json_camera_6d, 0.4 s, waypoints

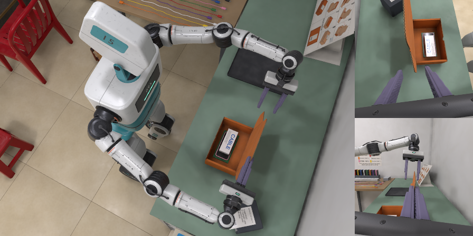R 292 170 1342, 42 -84 33, 90 42 -7, 2. L 391 -47 1451, -18 67 72, -93 -34 9, 60. Base. Camera 2422, -4 -38 -93
{"right": {"position": [0.292, 0.170, 1.342], "rotation": [0.081, -0.330, -0.940, 0.904, 0.422, -0.071], "gripper": 0.002}, "left": {"position": [0.391, -0.047, 1.451], "rotation": [-0.306, 0.653, -0.693, -0.935, -0.344, 0.089], "gripper": 0.060}, "base": [0.000, 0.000, 0.000]}

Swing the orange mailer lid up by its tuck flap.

{"right": {"position": [0.288, 0.168, 1.343], "rotation": [0.008, -0.362, -0.932, 0.915, 0.378, -0.139], "gripper": 0.000}, "left": {"position": [0.391, -0.047, 1.451], "rotation": [-0.306, 0.653, -0.693, -0.935, -0.344, 0.090], "gripper": 0.060}, "base": [0.000, 0.000, 0.000]}
